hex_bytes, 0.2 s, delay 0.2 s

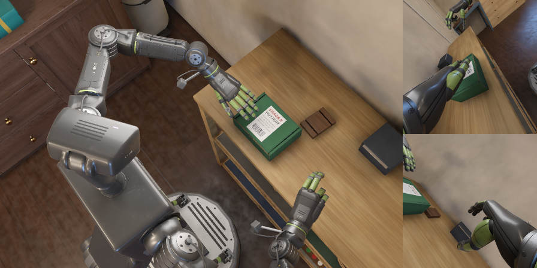R 153 1280 324, 46 69 56, 24 -70 67, 80, tips 15 -1 125, 24 94 125, 7 94 126, -10 40 66, -22 39 60. L -90 1354 652, 14 99 -6, -70 14 70, 29, tips 55 -104 75, 27 -143 97, 4 -153 102, -17 -147 96, -40 -123 85. Base. Camera 1450, -13 92 37, 99 14 0

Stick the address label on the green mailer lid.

8048038008008008002B78008008008008008008008008008008008008008008008079C86DF800800800B1B800800800800800800800800800800800800800800800800800800
